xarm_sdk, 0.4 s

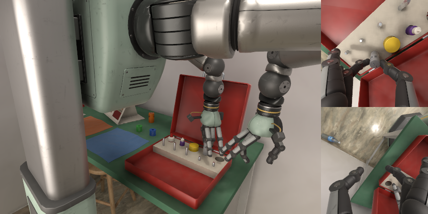R 355 -338 146, 0 0 -100, -68 73 0, 51, tips 0 -35 145, 23 103 129, 0 34 147, -23 103 129. L 427 -119 88, 0 0 -100, 59 80 0, 20, tips 0 20 145, 23 -85 143, 0 -17 146, -23 -85 143. Base. Camera -245 -485 481, 69 65 -31, 69 -72 2
right.set_servo_cartesian([355.0, -337.6, 145.6, 179.9, 0.1, -137.3])
right.set_gripper_position(347)
right.move_thumb(0.0, -35.4, 144.7)
right.move_index(23.0, 102.7, 128.8)
right.move_middle(0.0, 33.8, 146.6)
right.move_ring(-23.0, 102.7, 128.7)
left.set_servo_cartesian([426.6, -119.0, 88.2, -180.0, -0.1, 143.6])
left.set_gripper_position(132)
left.move_thumb(0.0, 20.4, 144.6)
left.move_index(23.0, -84.7, 142.5)
left.move_middle(0.0, -17.0, 146.5)
left.move_ring(-23.0, -84.7, 142.5)
base.move(0.0, 0.0, 0.0)

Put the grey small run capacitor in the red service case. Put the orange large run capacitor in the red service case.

right.set_servo_cartesian([354.9, -337.9, 145.6, 179.9, 0.1, -137.3])
right.set_gripper_position(350)
right.move_thumb(0.0, -35.6, 144.8)
right.move_index(23.0, 102.3, 129.0)
right.move_middle(0.0, 34.4, 146.7)
right.move_ring(-23.0, 102.4, 129.0)
left.set_servo_cartesian([426.4, -119.3, 86.3, -180.0, -0.1, 143.6])
left.set_gripper_position(35)
left.move_thumb(0.0, 10.9, 141.8)
left.move_index(23.0, -78.4, 144.6)
left.move_middle(0.0, -4.9, 142.5)
left.move_ring(-23.0, -78.4, 144.6)
base.move(0.0, -0.2, 0.0)
